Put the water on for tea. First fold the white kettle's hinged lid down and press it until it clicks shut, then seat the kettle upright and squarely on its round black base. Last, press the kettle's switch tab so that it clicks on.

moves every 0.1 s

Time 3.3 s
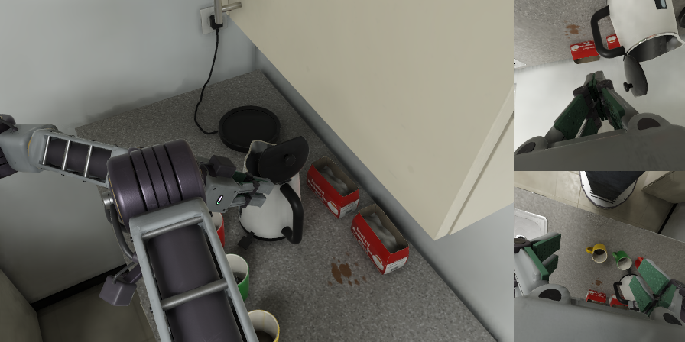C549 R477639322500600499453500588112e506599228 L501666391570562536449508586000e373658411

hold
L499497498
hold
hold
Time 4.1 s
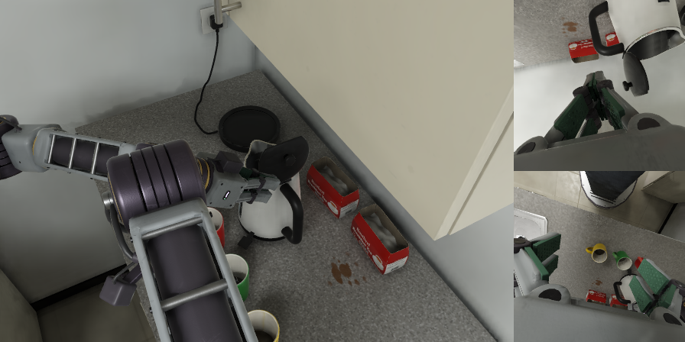C549 R477639322500600499453500588112e506599228 L505666394570562536449508586000e376659411

L536499528
L526499528
L512497526500499499500
L499493524
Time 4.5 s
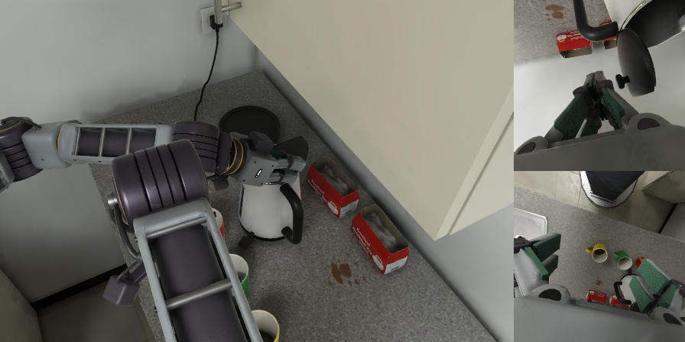C549 R478639323500600499453500588112e506599228 L516667406569562536449508585000e382659410

L492491523
L490491523
L491494524
L490499526
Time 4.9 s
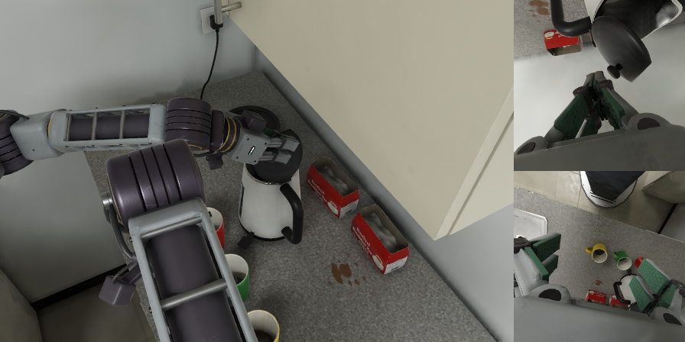C549 R477639322500600500453500588112e506599228 L512664417570562536448508585000e377656412

L488505528
L487510526
L488512522
L490512518
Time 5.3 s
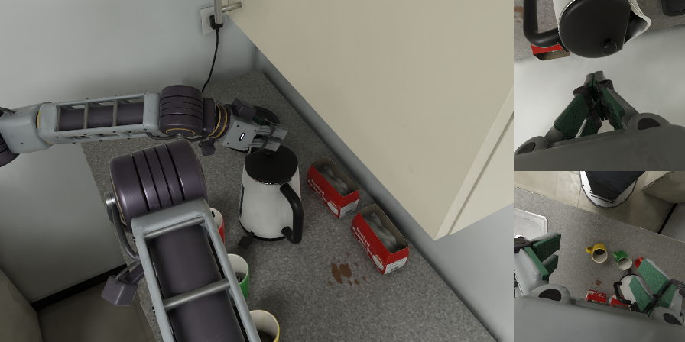C549 R478639323500600499453500588112e506600228 L508669429570562536449508585000e369654413

L491511513
L495506506
hold
hold
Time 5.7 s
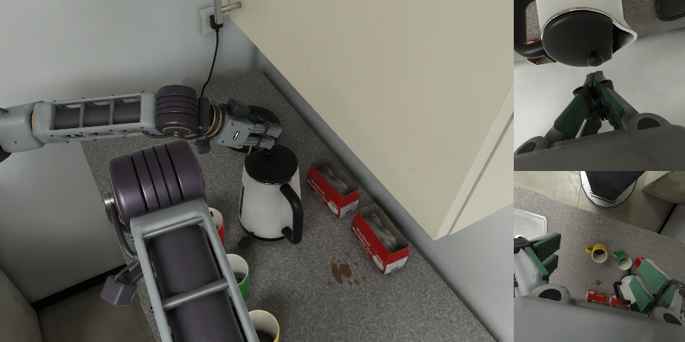C549 R477639322500600499453500588112e506600228 L505672433570562536449508585000e366654413

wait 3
L499498498
hold
L499498498
hold
hold
L499499498
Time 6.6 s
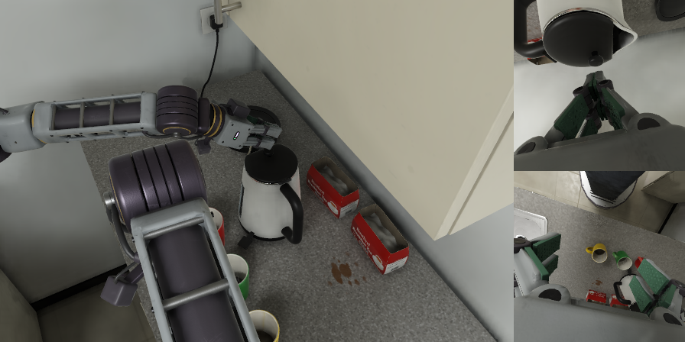C549 R478639322500600499453500588112e506599228 L505672433570562536448508585000e366654413

L499501498
L499503498
L500504499
L500503499
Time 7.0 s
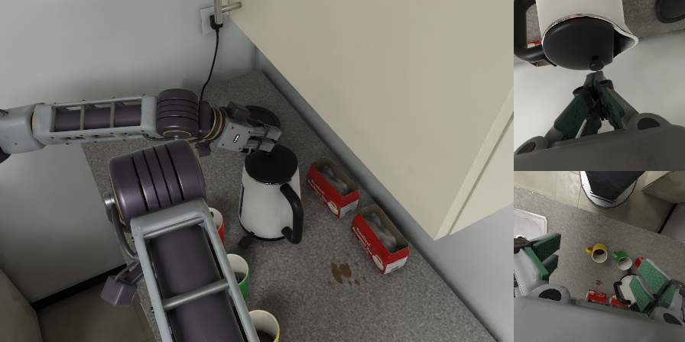C549 R477639322500600499453500588112e506599228 L505674433570562536448508585000e365654413

L499503498
L499503498
L499503498
L500505498
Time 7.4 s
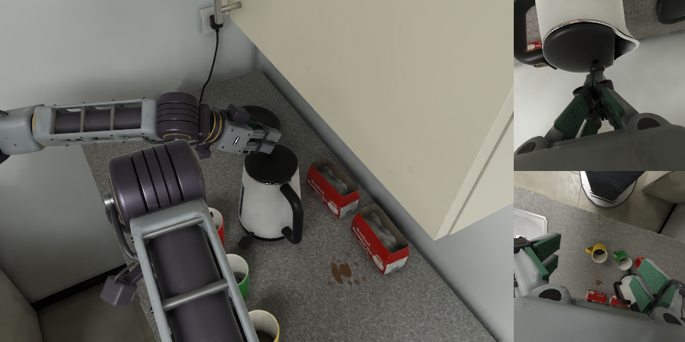C549 R477639322500600500453500588112e506599228 L505676433570561537448508585000e365655413

L500507498
L500498499
hold
hold
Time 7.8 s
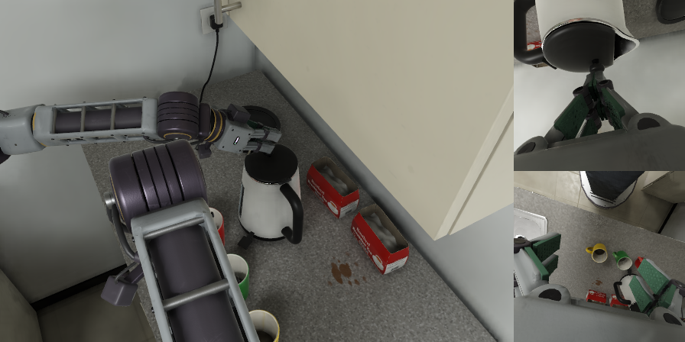C549 R478639323500600499453500588112e506600228 L505676433570562536448508585000e365655413

L499499498
hold
hold
L499489494500500500540
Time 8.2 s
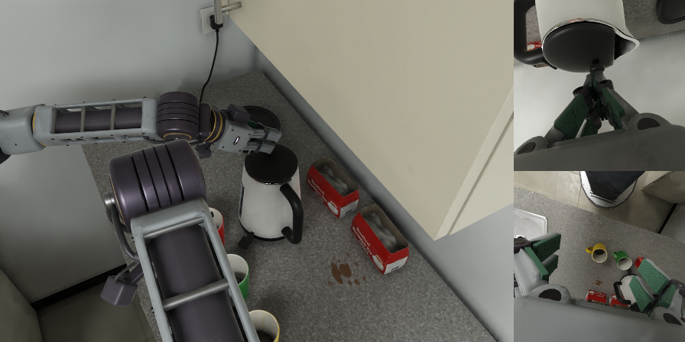C549 R477639322500600499453500588112e506600228 L505675433570562536448508585000e365655413

L499482487500500500540
L500484471500500500540
L500494456500500500540
L499501450501500500526
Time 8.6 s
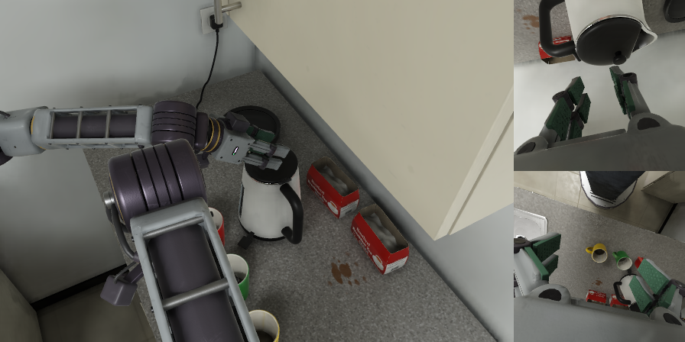C549 R477639322500600499453500588112e506599228 L505671419570561537448508585050e367655413

L499505450
L500513452
L501522457
L502532466499501500500
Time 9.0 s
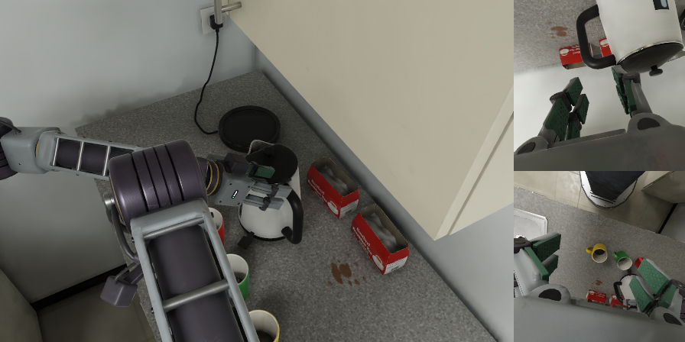C549 R478639322500600499453500588112e506599228 L506679400570561537448508585050e371660411

L501540476
L501544486
L501543492500500500500
L501535495
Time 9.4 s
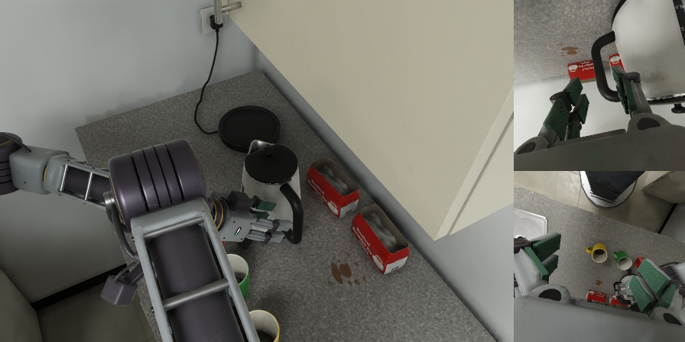C549 R477639323500600499453500588112e506599228 L507698395570562536449508585050e372667408

L500524496
L500511497
L499502498
hold
hold
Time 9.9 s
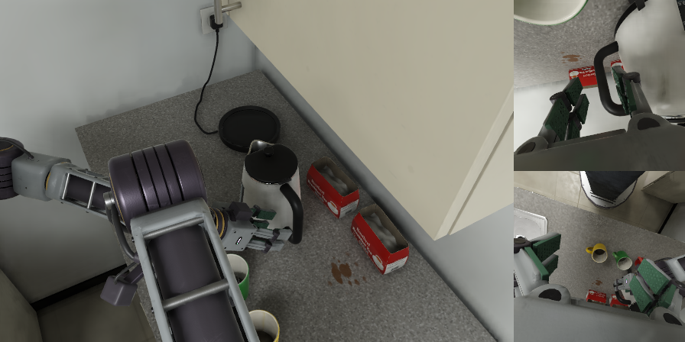C549 R477639322500600499453500588112e506599228 L507703395570561536449508586050e371669407

L507503503
L514508507
L518511509
L519510510
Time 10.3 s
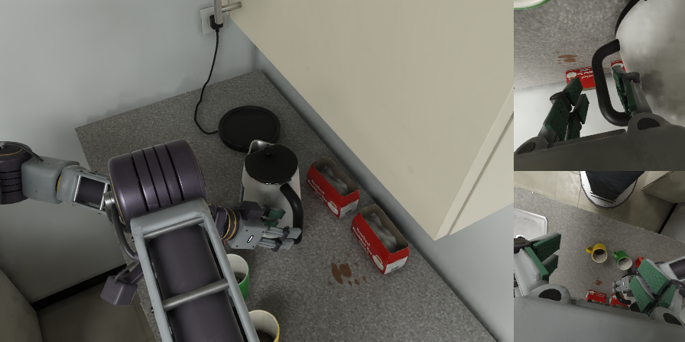C549 R478639322500600499453500588112e506599228 L513707398570562536449508586050e375671406

L519508509
L518505509
L515502509
L512501507
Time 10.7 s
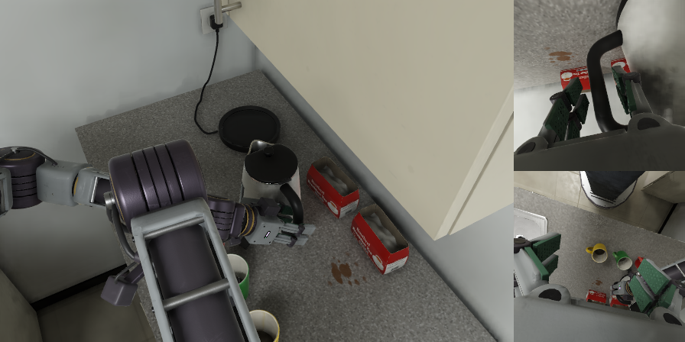C549 R478639322500600499453500588112e506599228 L520710403570562536449508586050e381672404

L507500503
hold
L500498499
hold
L499498499500499500460
L499498498500499500460
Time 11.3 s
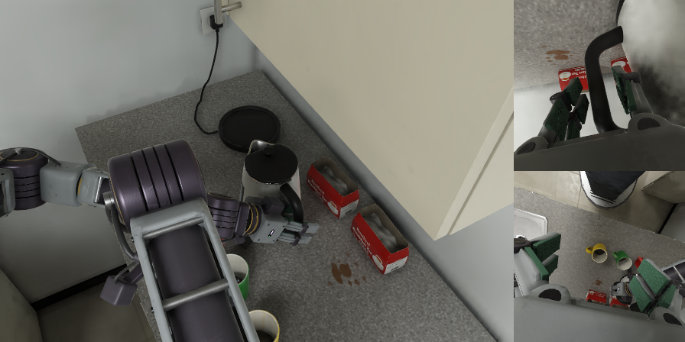C549 R477639322500600499453500588112e506599228 L522710404570562536448508585050e383673404

L499498498500500500460
hold
hold
L500498499
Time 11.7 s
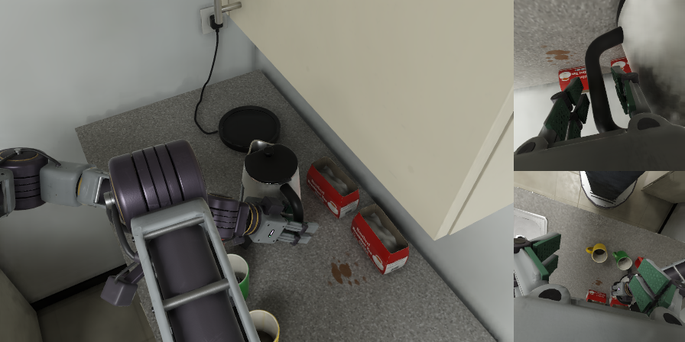C549 R478639322500600499453500588112e506599228 L522710404570562536448508585042e383673404

L500498499500500500460
L499498499500500500476
hold
hold
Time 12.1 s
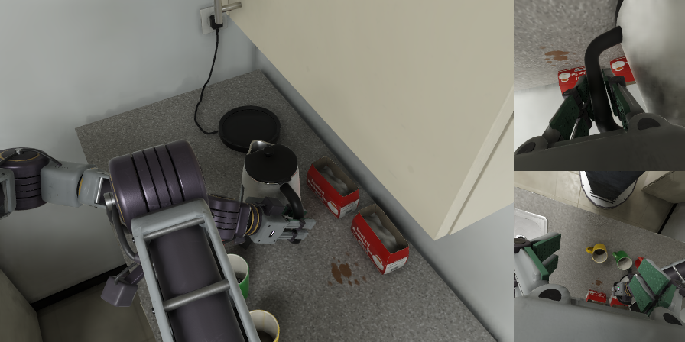C549 R478639322500600499453500588112e506599228 L522710404569562537448506586023e383673404

hold
hold
L499494499499500499500
L499490499500500500500
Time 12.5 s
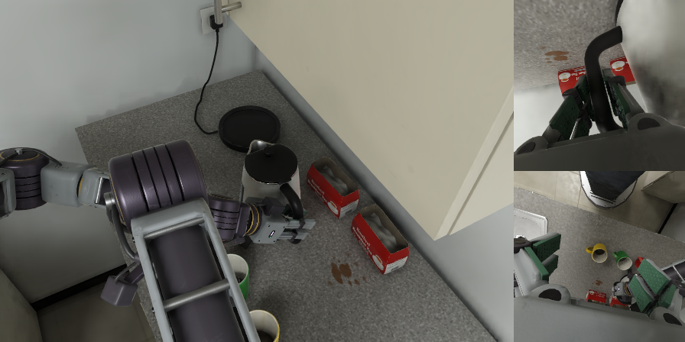C549 R478639322500600499453500588112e506599228 L522710404569562537449506586023e383672404

L499482500501500500500
L499475501503500501500
L498471504
L497469510
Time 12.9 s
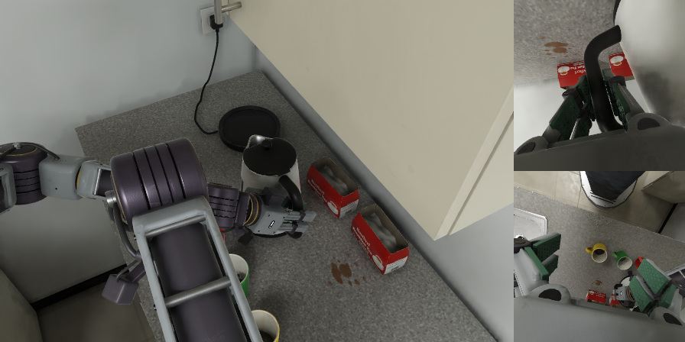C549 R478639323500600499453501588112e506599228 L522704405569563536448509585023e383670405

L495469515
L494474521
L493482527e498494503
L492490532506500502500e497496502
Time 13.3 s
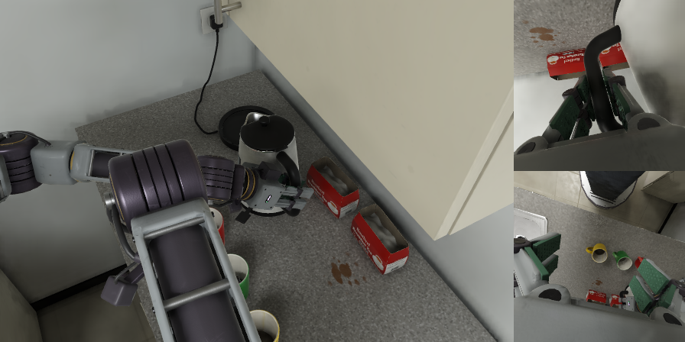C549 R478639322500600499453500588112e506599228 L520695415570562535449508586023e380666408

L491494536e496494503
L491493542e497492504
L490494546e498491504
L489493549e499491504
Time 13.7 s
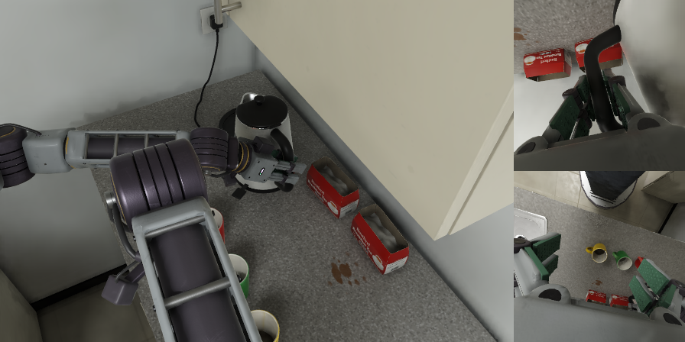C549 R478639323500600499453500588112e506599228 L517695433570562535450509586023e375662410

L488493550e501490504
L488493550506498502500
L489493548
L490493546
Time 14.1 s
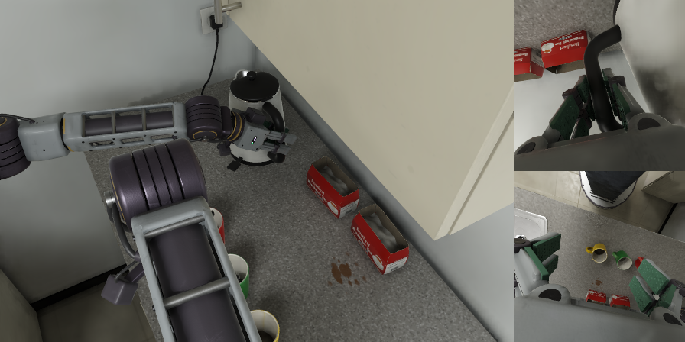C549 R478639323500600499453500588112e506599228 L513695455570561536449509586023e373659411

L490494541
L491493536
L492495530
L493497525
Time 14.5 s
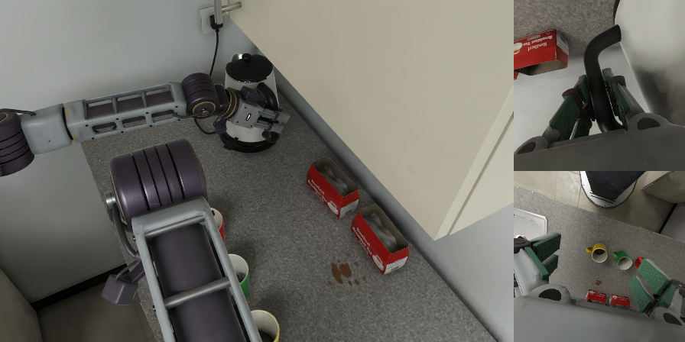C549 R478639323500600499453500588112e506599228 L510696472570562535449509586023e375657412

L495500519
L496502514
L496502508
L497500504
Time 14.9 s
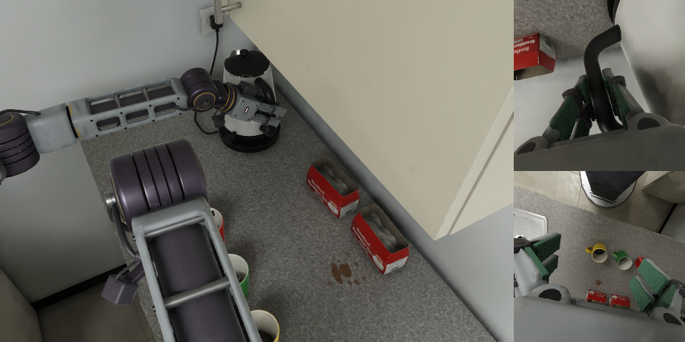C549 R478639323500600499453500588112e506599227 L508699480570562536449508586023e378658411

L498497501
hold
L498493497506500503500
L498494497507500503500
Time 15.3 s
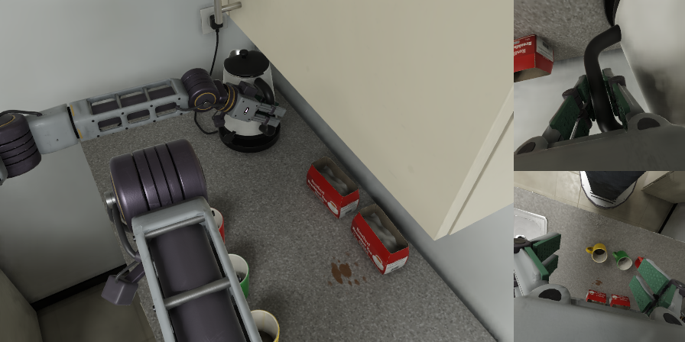C549 R478639323500600499453500588112e506599227 L508700480569562537448507585023e378658411

L498494498507500503500
hold
L498494498506500503500
hold
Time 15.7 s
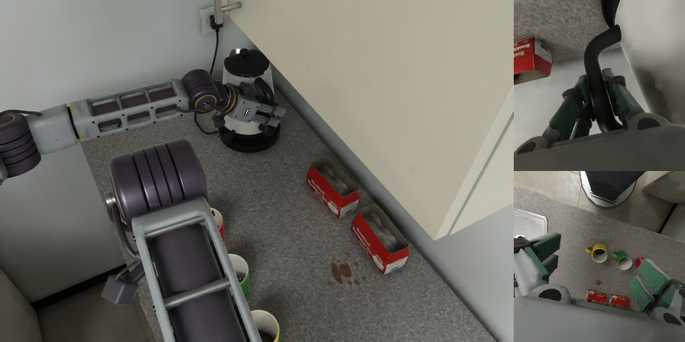C549 R478639323500600499453500588112e506599227 L508700481569562538448504586023e378658411

hold
hold
hold
L497493498
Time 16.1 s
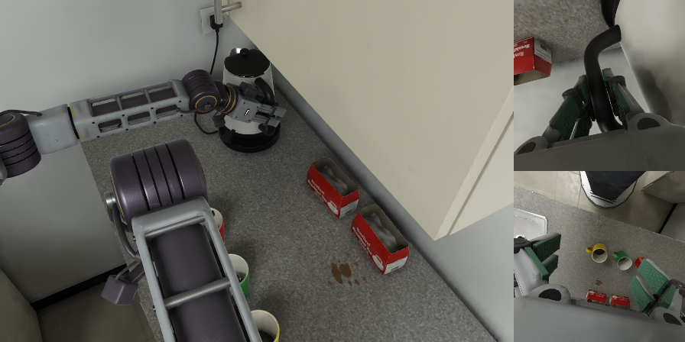C549 R478639323500600499453500588112e506599227 L508700481569562538448504586023e378658411

hold
hold
hold
L498495497
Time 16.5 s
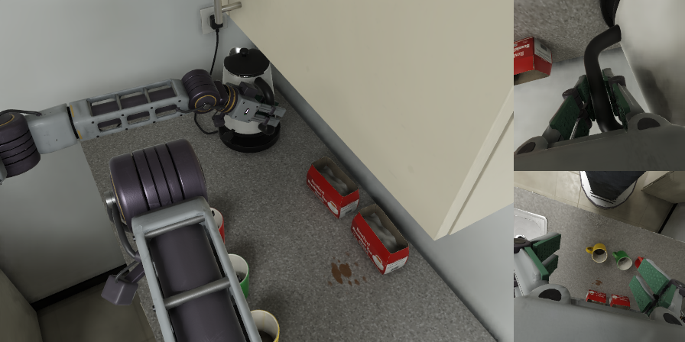C549 R478639323500600499453500588112e506599227 L508699481569562538448504586023e378658411

L499497497
L499499496
L498499496
L498499496
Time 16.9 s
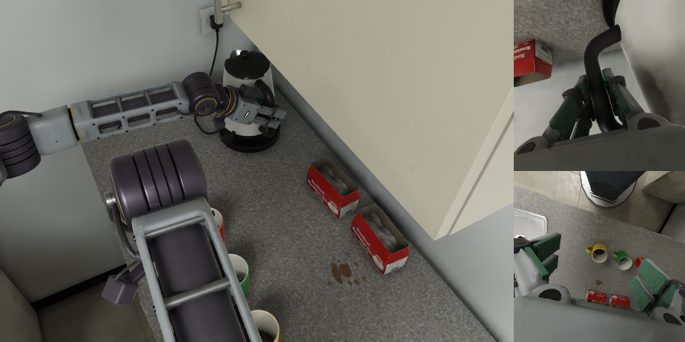C549 R478639323500600499453500588112e506599227 L508701480569562538448504586023e378658411

L498499497
L499499497
L498499497
L498499497
